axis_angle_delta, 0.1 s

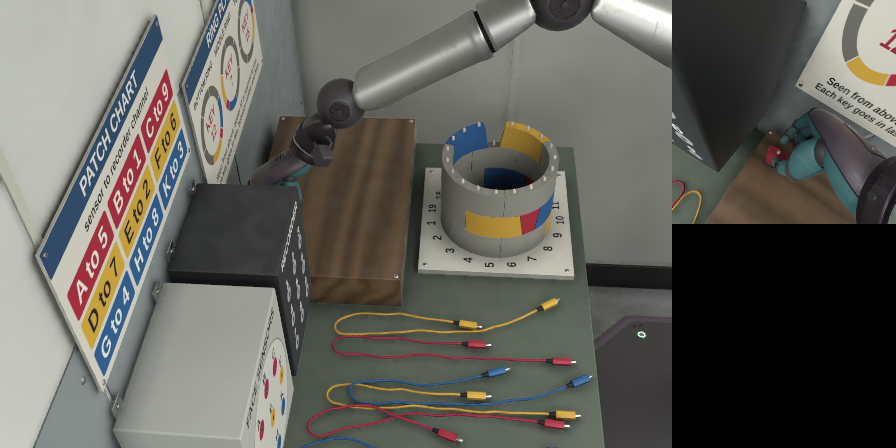R 807 146 68, 0 26 -97, 99 12 3, 13, tips 15 27 125, 15 67 125, 6 43 74, -10 40 66, -22 39 59. Base. Camera 522 1101 1064, 13 -69 -71, -99 -12 -7

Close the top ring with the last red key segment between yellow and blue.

position: 0.1 -0.1 -1.8; rotation: -0.32 -0.73 -0.61 0.1; gripper: 1.3; thumb: 0.0 0.0 0.0; index: 0.0 0.0 0.0; middle: 0.0 0.0 0.0; ring: 0.0 0.0 0.0; little: 0.1 0.0 0.0
base: 0.0 0.0 0.0
